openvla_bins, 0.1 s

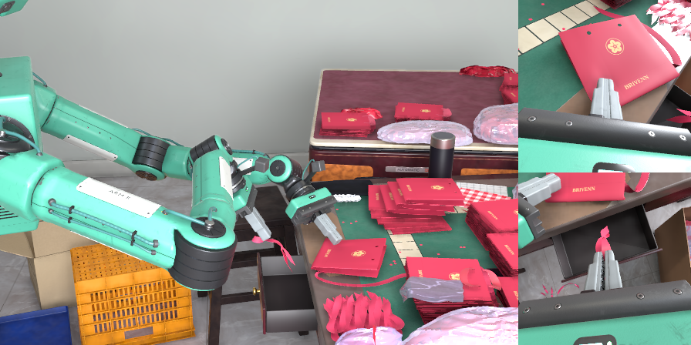R 12 132 1549, 54 80 27, -11 39 -91, 3. L 173 149 1620, 54 73 -41, -78 26 -57, 0. Camera 1549, -2 -92 -39

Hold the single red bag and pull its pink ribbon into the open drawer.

132 139 133 128 128 128 12 128 128 128 128 128 128 1
